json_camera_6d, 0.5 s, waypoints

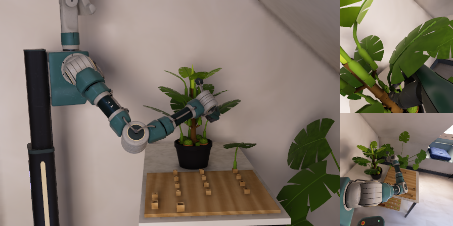R 137 10 1869, -46 39 80, 84 -9 53, 1, tips 16 36 124, 17 58 126, 7 45 63, -10 43 56, -22 42 51. Base. Camera 594, -2 -98 -19
{"arm": {"position": [0.137, 0.010, 1.869], "rotation": [-0.280, -0.916, 0.287, 0.843, -0.091, 0.530], "gripper": 0.001, "thumb": [0.016, 0.036, 0.124], "index": [0.017, 0.058, 0.126], "middle": [0.007, 0.045, 0.063], "ring": [-0.010, 0.043, 0.056], "little": [-0.022, 0.042, 0.051]}, "base": [0.000, 0.000, 0.000]}

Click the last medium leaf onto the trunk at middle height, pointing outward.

{"arm": {"position": [0.141, 0.007, 1.860], "rotation": [-0.282, -0.917, 0.284, 0.843, -0.095, 0.529], "gripper": 0.005, "thumb": [0.016, 0.033, 0.124], "index": [0.018, 0.062, 0.126], "middle": [0.007, 0.045, 0.063], "ring": [-0.010, 0.043, 0.056], "little": [-0.022, 0.042, 0.051]}, "base": [0.000, 0.000, 0.001]}
